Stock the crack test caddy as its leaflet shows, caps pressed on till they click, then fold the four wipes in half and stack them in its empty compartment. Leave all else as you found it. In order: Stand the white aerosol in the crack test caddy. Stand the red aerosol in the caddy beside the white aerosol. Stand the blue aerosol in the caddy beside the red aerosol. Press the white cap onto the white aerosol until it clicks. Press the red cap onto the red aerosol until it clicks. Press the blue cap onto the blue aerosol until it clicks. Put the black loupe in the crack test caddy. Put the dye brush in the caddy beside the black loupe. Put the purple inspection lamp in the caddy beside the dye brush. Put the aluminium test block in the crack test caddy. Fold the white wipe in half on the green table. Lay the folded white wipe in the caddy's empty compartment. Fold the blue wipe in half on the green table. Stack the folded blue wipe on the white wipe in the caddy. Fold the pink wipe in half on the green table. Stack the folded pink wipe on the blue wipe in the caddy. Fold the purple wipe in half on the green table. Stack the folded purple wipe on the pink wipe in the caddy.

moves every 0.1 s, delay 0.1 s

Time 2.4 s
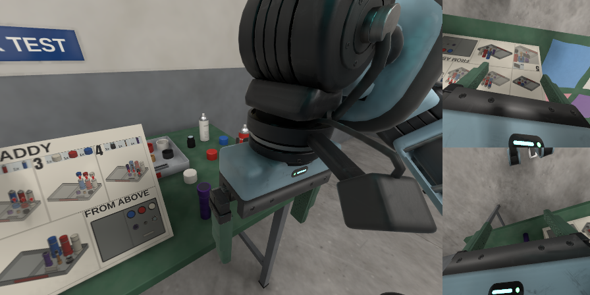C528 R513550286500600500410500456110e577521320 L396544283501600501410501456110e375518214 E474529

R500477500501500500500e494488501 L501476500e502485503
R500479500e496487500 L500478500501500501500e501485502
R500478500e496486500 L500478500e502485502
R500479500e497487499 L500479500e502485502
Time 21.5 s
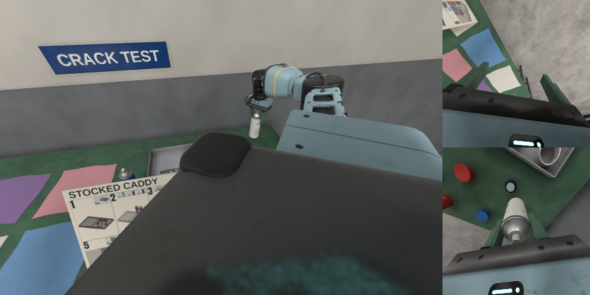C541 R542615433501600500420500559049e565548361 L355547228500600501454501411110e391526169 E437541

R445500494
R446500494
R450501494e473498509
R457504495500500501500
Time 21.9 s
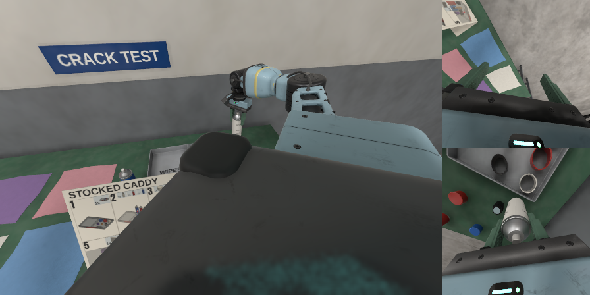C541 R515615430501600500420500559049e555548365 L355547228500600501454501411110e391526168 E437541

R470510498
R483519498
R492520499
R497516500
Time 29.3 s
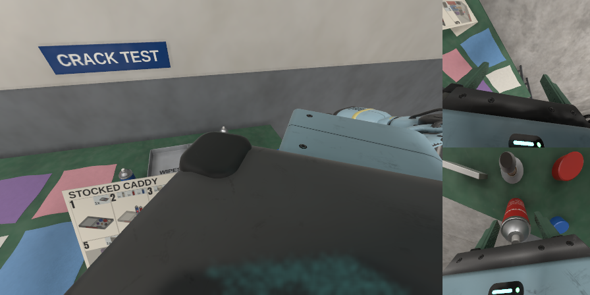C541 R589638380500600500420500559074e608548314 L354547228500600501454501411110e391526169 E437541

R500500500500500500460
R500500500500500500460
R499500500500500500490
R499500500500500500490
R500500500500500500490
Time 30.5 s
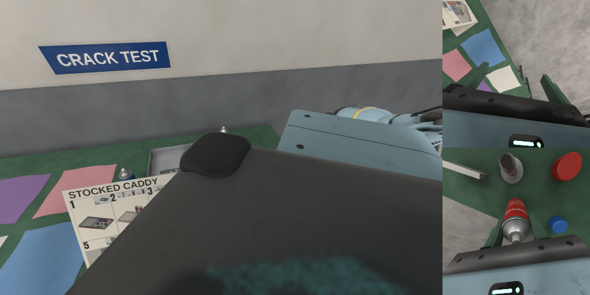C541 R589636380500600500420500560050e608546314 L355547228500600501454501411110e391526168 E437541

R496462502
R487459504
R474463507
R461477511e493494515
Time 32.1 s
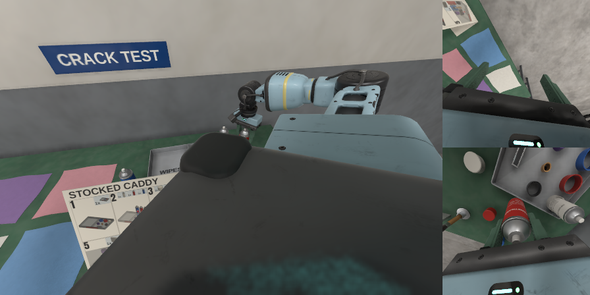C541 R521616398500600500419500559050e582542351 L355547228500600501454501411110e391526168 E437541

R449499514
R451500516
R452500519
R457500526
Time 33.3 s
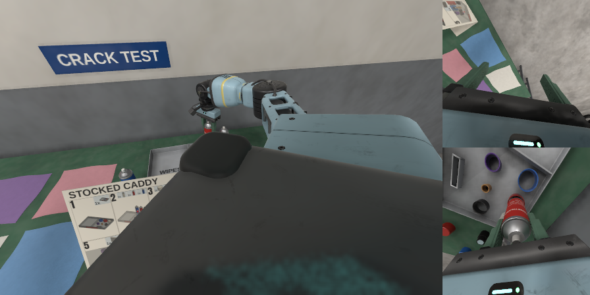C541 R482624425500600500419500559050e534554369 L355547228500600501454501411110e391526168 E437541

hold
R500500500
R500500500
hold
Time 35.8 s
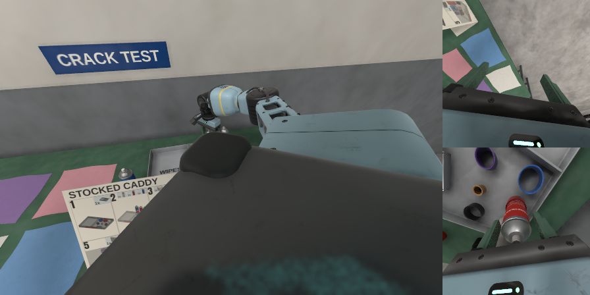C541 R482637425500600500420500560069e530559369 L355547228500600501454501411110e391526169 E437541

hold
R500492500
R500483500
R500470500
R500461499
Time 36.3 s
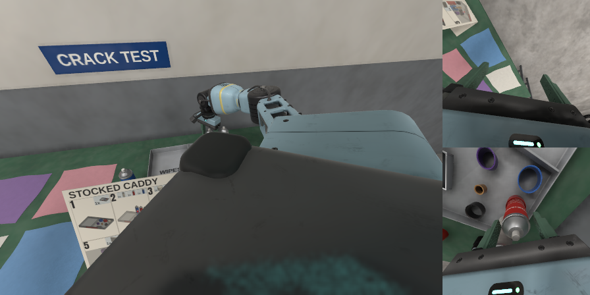C541 R482633425500600500420500560069e531558369 L355547228500600501454501411110e391526168 E437541

R497453497
R492453493
R479467482
R466484472499500500503
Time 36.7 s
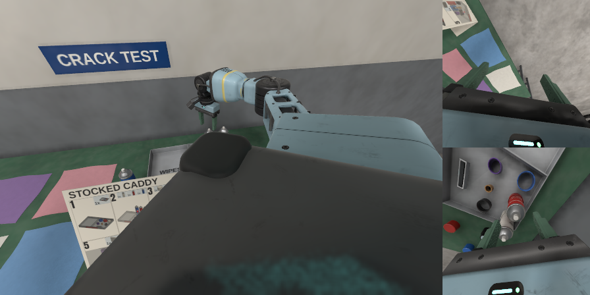C541 R481614424500600500420500559069e535552369 L355547228500600501454501411110e391526168 E437541

R458495467
R457498466e483498500
R458499465e480498500
R459499465e478500500
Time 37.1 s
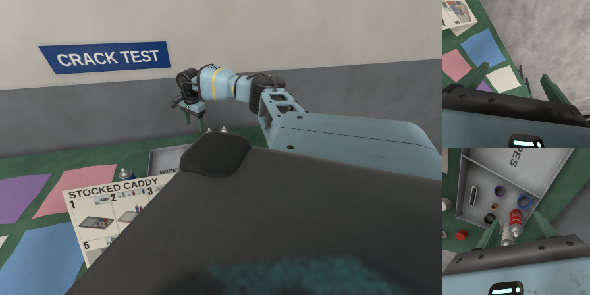C541 R465610410500600500420500559072e530551369 L355547228500600501454501411110e391526168 E437541

R458500465e475501499
R458500465500500500504
R458499465
R458500465
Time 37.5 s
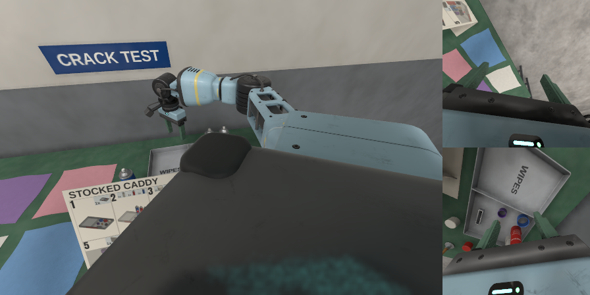C541 R449610397500600500420500560072e519551369 L355547228500600501454501411110e391526168 E437541

R459500466
R458499466
R458499465
R458499465500499500504
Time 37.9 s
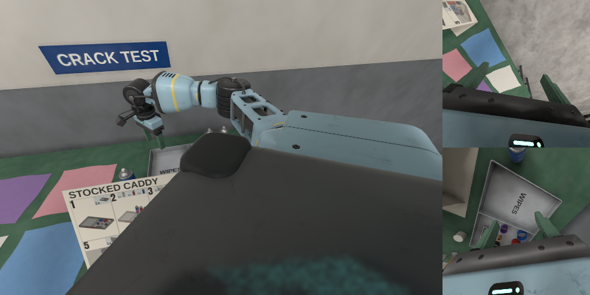C541 R429609380501600500420500560076e504552366 L355547228500600501454501411110e391526168 E437541

R459499465
R460500466500500501500
R465505471
R472510478
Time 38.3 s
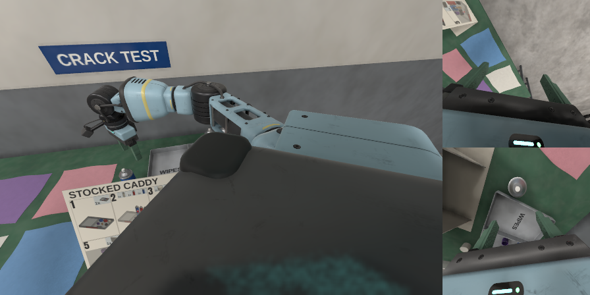C541 R411609365500600500419500559080e488552358 L355547228500600501454501411110e391526168 E437541

R485514488
R495514496
R500510500
hold
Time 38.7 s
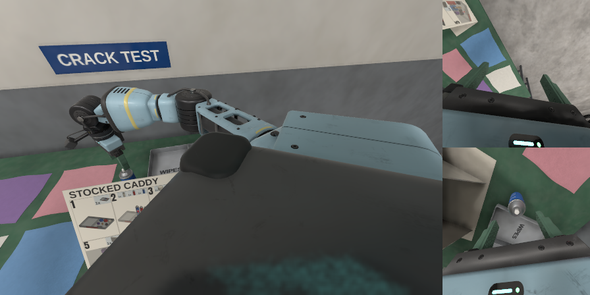C541 R403614358500600500419500559080e480555353 L355547228500600501454501411110e391526168 E437541

hold
hold
R500508500
R499516500500500500497
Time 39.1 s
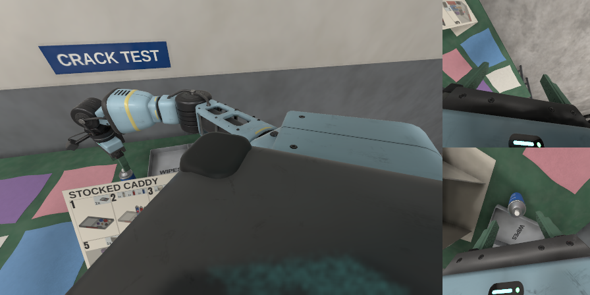C541 R403615358500600500419500559080e480555353 L355547228500600501454501411110e391526168 E437541

R498525501
R498531501
R499535500
R500533500
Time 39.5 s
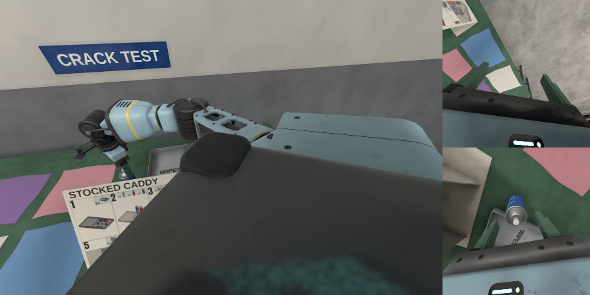C541 R403627359500600500419500559077e479560352 L355547228500600501454501411110e391526168 E437541

R500526500
R500519500
R500510500
hold
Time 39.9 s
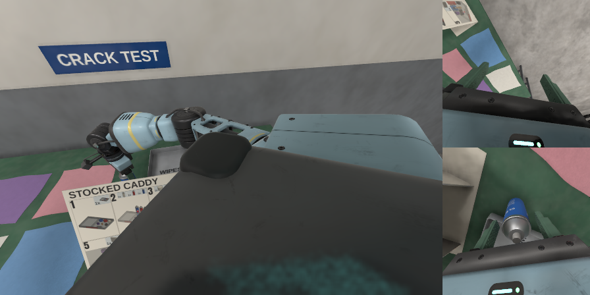C541 R403638358500600500419500559077e478565349 L355547228500600501454501411110e391526168 E437541

hold
hold
R500500500500500500460
R500500500500500500460
R500500500500500500460
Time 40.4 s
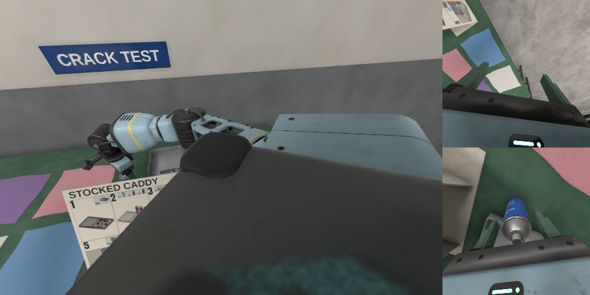C541 R403638359500600500419500559077e477566349 L355547228500600501454501411110e391526168 E437541

R500500500500500500460
R500500500500500500490
R500500500500500500490
R500500500500500500490
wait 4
R500493500
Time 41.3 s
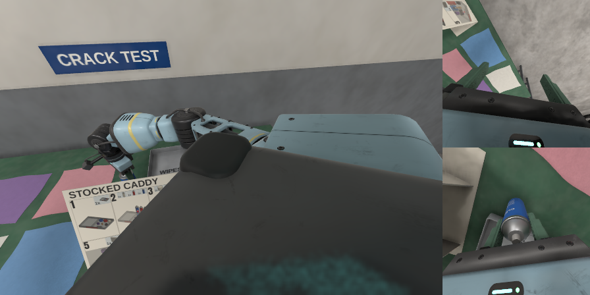C541 R403638359500600500419500559050e477566349 L355547228500600501454501411110e391526168 E437541

R500484500
R499470500
R501461501
R510460509
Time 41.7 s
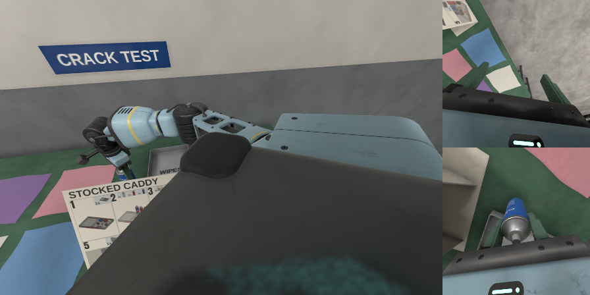C541 R403629358500600500419500559050e478563350 L355547228500600501454501411110e391526168 E437541

R520467518
R529482529
R535493535
R538500537e533495517
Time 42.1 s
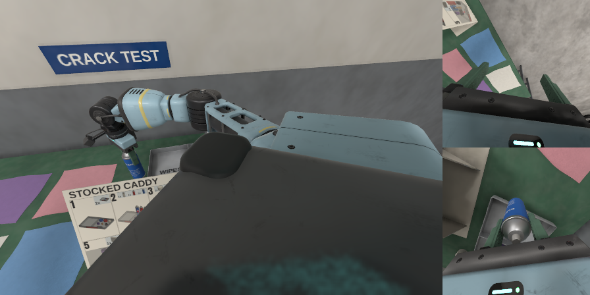C541 R412618368500600500419500559050e487556357 L355547228500600501454501411110e391526168 E437541

R538500537
R537499537
R538501537
R538500538
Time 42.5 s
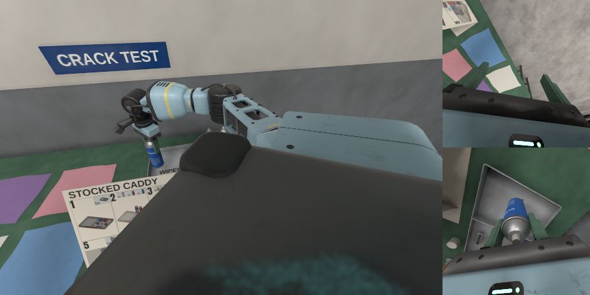C541 R426618382500600500419500559050e501555364 L354547228500600501454501411110e391526169 E437541

R538499537
R538499537
R537499537
R537499537
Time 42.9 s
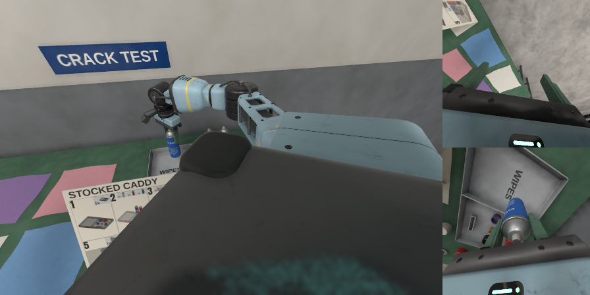C541 R444618401500600500419500559050e513555368 L354547228500600501454501411110e391526168 E437541

R537500536
R535501534
R531503530
R521510520
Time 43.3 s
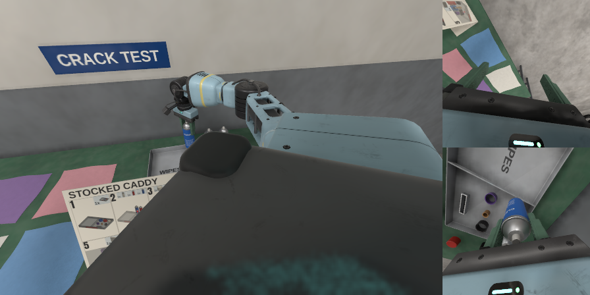C541 R458618414500600500419500559050e520554369 L354547228500600501454501411110e391526168 E437541

R511517511
R504519504
R500515501
R500509500
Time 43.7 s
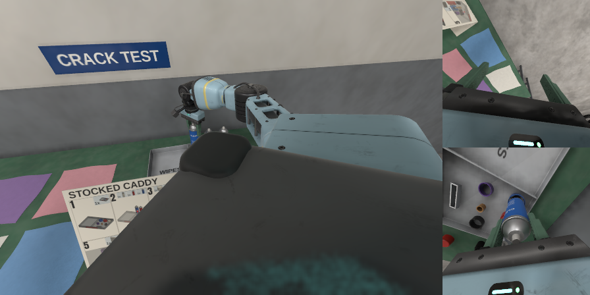C541 R464625420500600500419500559050e520557368 L354547228500600501454501411110e391526168 E437541

hold
hold
hold
R498503499
R497507499
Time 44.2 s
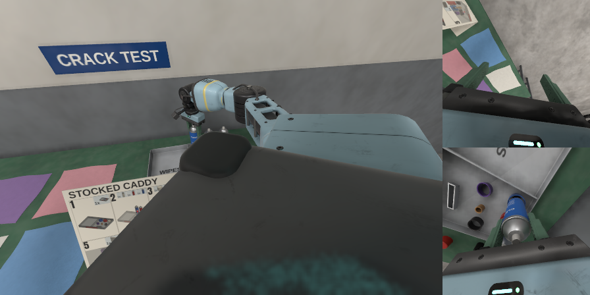C541 R464627420500600500419500559050e519558368 L354547228500600501454501411110e391526169 E437541

R498509500
R500509500
R500509500
R500508500
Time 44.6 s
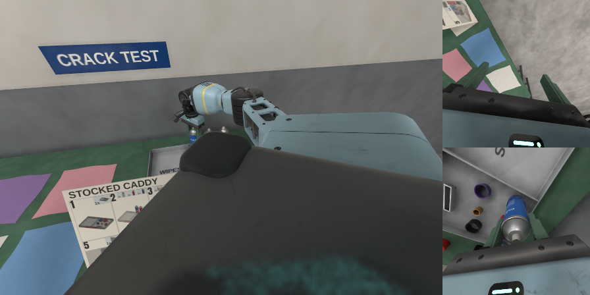C541 R464631420500600500419500559050e518559368 L354547228500600501454501411110e391526168 E437541

R500509500
R500509499
R499508499
R500507500
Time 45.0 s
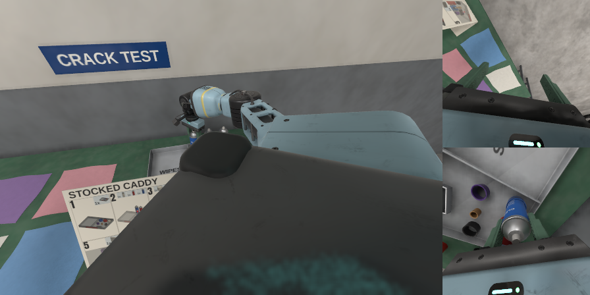C541 R464635420500600500419500559050e517561367 L354547228500600501454501411110e391526168 E437541

hold
hold
hold
hold
R500502500500500499518
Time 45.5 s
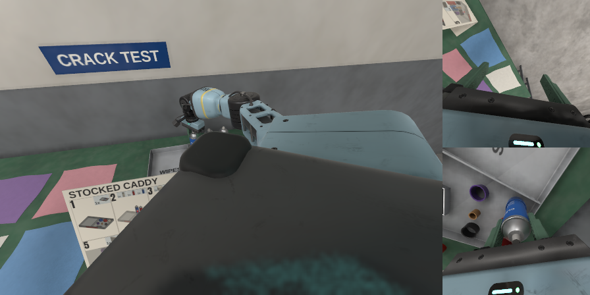C541 R463636420499600500419500559050e516562367 L354547228500600501454501411110e391526169 E437541

R500501500
R500499500
hold
hold
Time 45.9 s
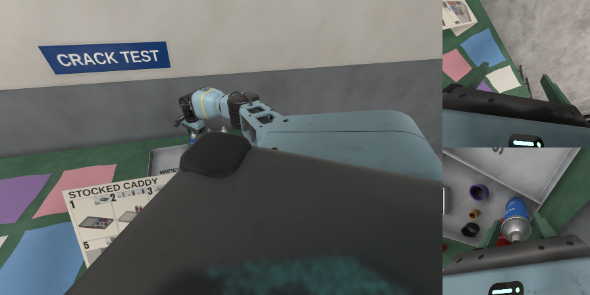C541 R464637420500600500420500559068e516562367 L354547228500600501454501411110e391526169 E437541

hold
hold
hold
R500493500
R500485500
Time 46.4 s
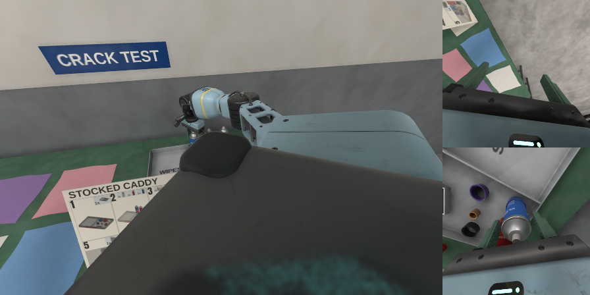C541 R464636420500600500419500559068e516562367 L354547228500600501454501411110e391526169 E437541

R500473500
R501464500
R503456498
R509456494500499500500
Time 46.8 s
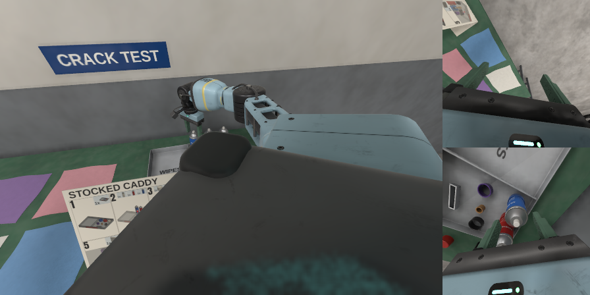C541 R464623420500600500419500559068e519558368 L354547228500600501454501411110e391526169 E437541

R522471484500497500500
R534489475500495500500
R541501471499493500500
R542505470499493500500
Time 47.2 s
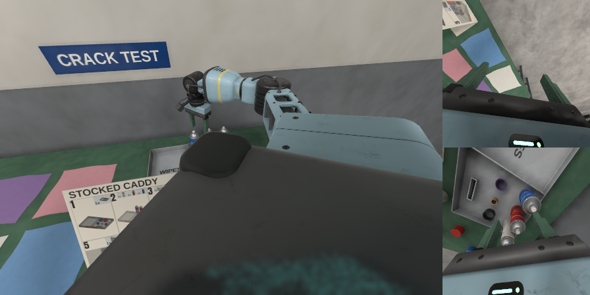C541 R474613412500600501416500555068e535552369 L354547228500600501454501411110e391526169 E437541

R541506469499494500500
R540506468500494500500
R541507468500493500500
R541507468499493500500e543490481
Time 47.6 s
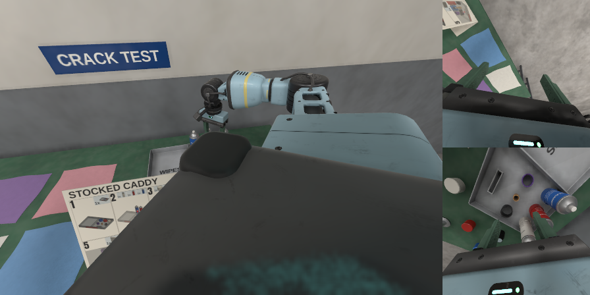C541 R490615401500600501412500547068e557548364 L354547228500600501454501411110e391526169 E437541

R538508467499494500500e540493479
R535510464499493500504
R531511462499491500500
R529516460499489499506
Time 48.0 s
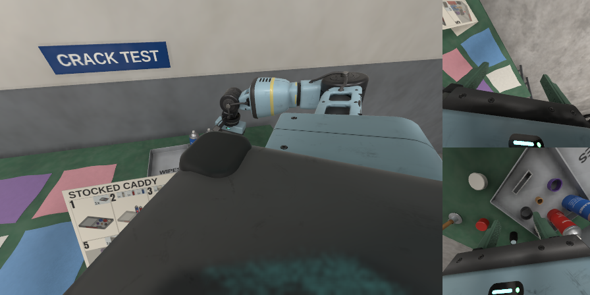C541 R508619384500600500407499536072e575545355 L354547228500600501454501411110e391526169 E437541

R524516458500487500500
R521516457500487500503
R519518458500488500500
R516519462499489500500e511496488
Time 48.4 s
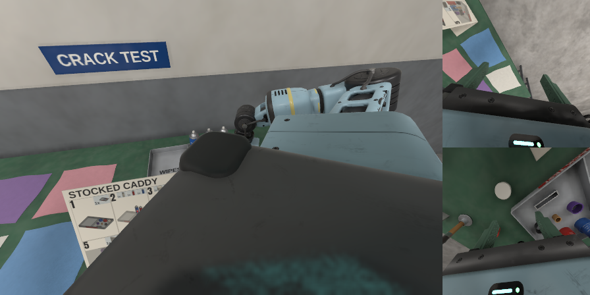C541 R519626366500600500402500519077e586540347 L354547228500600501454501411110e391526169 E437541

R511522472499492500500
R506525484500496500500
R503523492
R501517498
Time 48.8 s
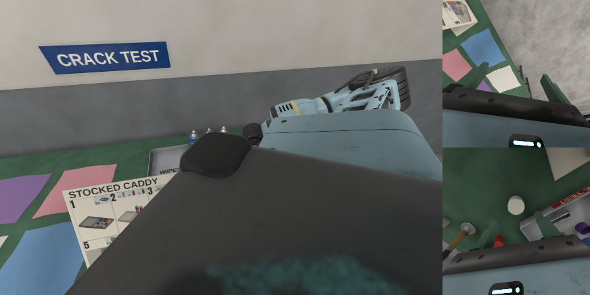C541 R523636355500600500400500509077e588539345 L355547228500600501454501411110e391526169 E437541

R500509500
hold
hold
R500499500500499500500
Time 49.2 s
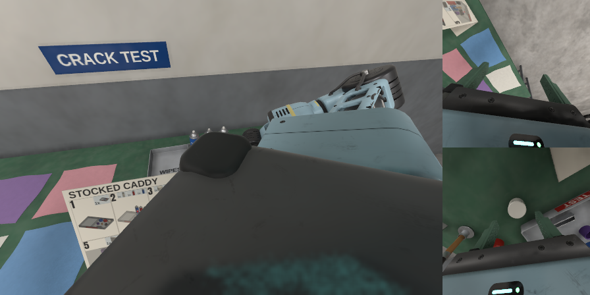C541 R524639355500600500400500509077e586539347 L355547228500600501454501411110e391526169 E437541

hold
hold
R499507500
R499515500500500500497
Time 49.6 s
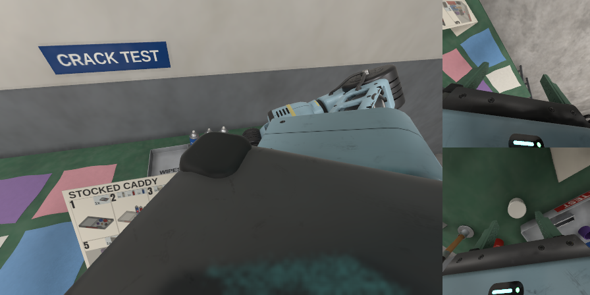C541 R523639355500600500400500508077e586539346 L355547228500600501454501411110e391526169 E437541

R499523500
R499527500500500500496
R499528500
R499526500
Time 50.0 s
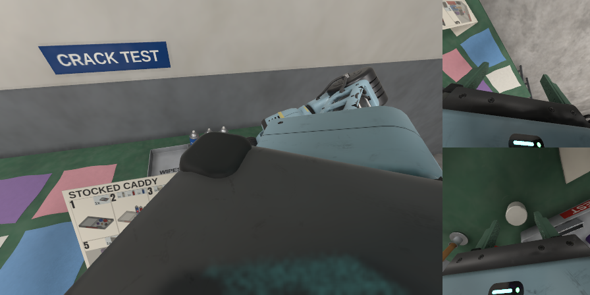C541 R523650355500600500400500508073e581542351 L355547228500600501454501411110e391526168 E437541

R500522500
R500516500
R500509500
hold
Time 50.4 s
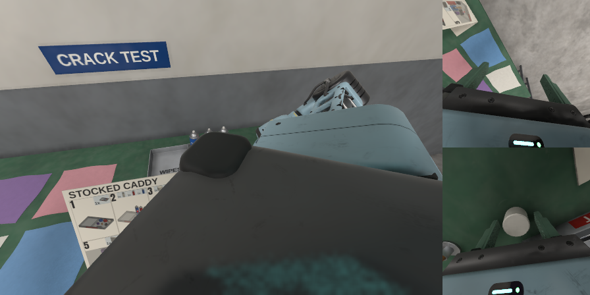C541 R523658355500600500400500508073e575545356 L355547228500600501454501411110e391526168 E437541

hold
hold
R500500499500500500460
R500500500500500500460
R500500500500500500460
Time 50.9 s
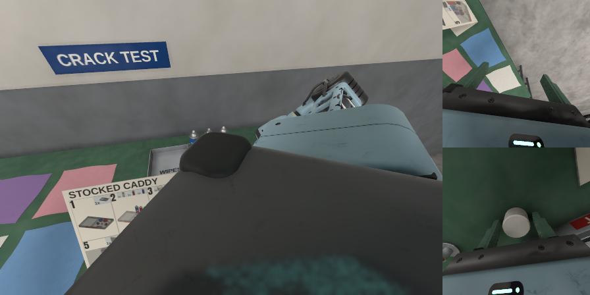C541 R523658355500600500400500508059e574546356 L355547228500600501454501411110e391526168 E437541

R500500500500500500460
R500500500500500500490
R500500500500500500490
R500500500500500500490
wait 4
R500492500e507499495
R500483501e513495491
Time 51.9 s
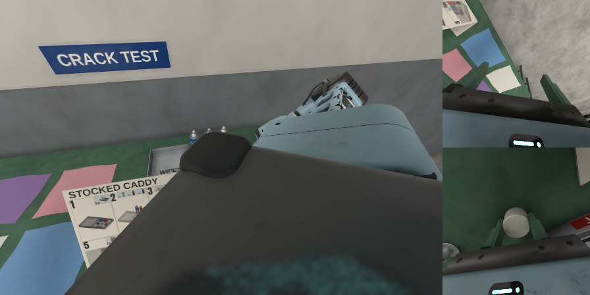C541 R523658355500600500400500508049e574546356 L355547228500600501454501411110e391526168 E437541

R500470502e520491485
R499460504500501500500
R497455511500502500500
R495454520500504499500
